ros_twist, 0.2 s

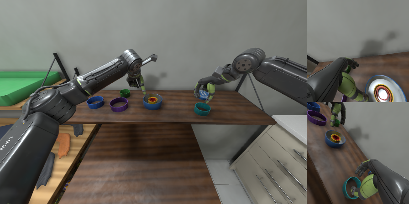R 538 -242 1167, -1 0 -100, 91 42 -1, 38, tips 15 20 124, 24 73 125, 6 73 125, -10 41 66, -21 39 60. L 647 70 1159, 9 -23 -97, -90 -43 2, 88, tips 15 5 125, 24 -98 126, 7 -98 125, -10 -40 66, -22 -40 59. Base. Head 0 35. Camera 113 -1 1444, 82 0 -58, 0 -100 0

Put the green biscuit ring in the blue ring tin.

right_twist: {linear: {x: 0.000, y: 0.000, z: 0.000}, angular: {x: 0.00, y: 0.00, z: 0.00}}
right_gripper: {position: 0.038}
right_thumb: {thumb_x: 0.000, thumb_y: 0.000, thumb_z: 0.000}
right_index: {index_x: 0.000, index_y: 0.000, index_z: 0.000}
right_middle: {middle_x: 0.000, middle_y: 0.000, middle_z: 0.000}
right_ring: {ring_x: 0.000, ring_y: 0.000, ring_z: 0.000}
right_little: {little_x: 0.000, little_y: 0.000, little_z: 0.000}
left_twist: {linear: {x: 0.055, y: 0.107, z: 0.000}, angular: {x: 0.09, y: -0.01, z: 0.49}}
left_gripper: {position: 0.088}
left_thumb: {thumb_x: 0.000, thumb_y: 0.000, thumb_z: 0.000}
left_index: {index_x: 0.000, index_y: 0.000, index_z: 0.000}
left_middle: {middle_x: 0.000, middle_y: 0.000, middle_z: 0.000}
left_ring: {ring_x: 0.000, ring_y: 0.000, ring_z: 0.000}
left_little: {little_x: 0.000, little_y: 0.000, little_z: 0.000}
cmd_vel: {linear: {x: 0.000, y: 0.000}, angular: {z: 0.00}}
head: {pan: 0.00, tilt: 0.00}
